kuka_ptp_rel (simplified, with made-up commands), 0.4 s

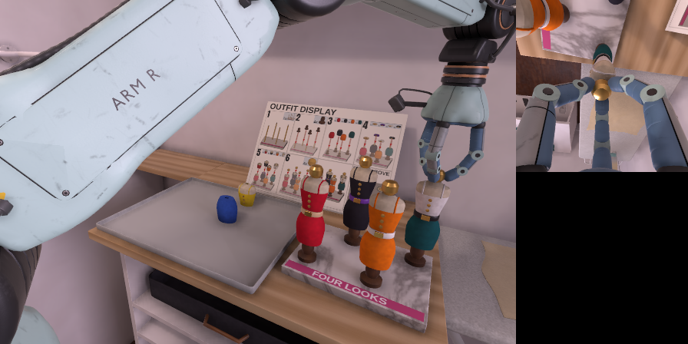R joints 54 42 52 4 83 -11, 377 -506 211, -1 0 -100, 73 -68 -1, 18, tips 0 -18 146, 15 8 147, -14 8 146. Torso joints 303. Base. Camera -143 -244 385, 93 11 -36, 13 -99 3

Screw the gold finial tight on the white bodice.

PTP_REL {A1 0.03, A2 0.49, A3 -0.87, A4 0.09, A5 0.74, A6 29.01}
GRIP(3.3)
SET_thumb({thumb_x 0.0, thumb_y -2.3, thumb_z 1.1})
SET_index({index_x 2.9, index_y 1.6, index_z 2.0})
SET_middle({middle_x -3.0, middle_y 0.9, middle_z 2.0})
